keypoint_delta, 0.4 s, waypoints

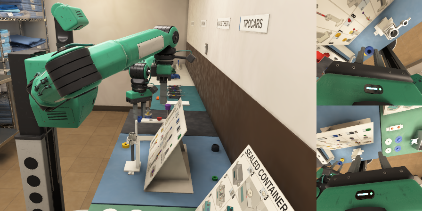R 23 250 863, 0 100 -1, -3 -1 -100, 55. L -78 407 1095, 0 100 1, -80 0 -60, 28. Base. Camera 623, 1 31 95, 100 -2 0

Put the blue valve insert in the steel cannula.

R500500500500499499500499499 L479504416520500518479500480 B500500500
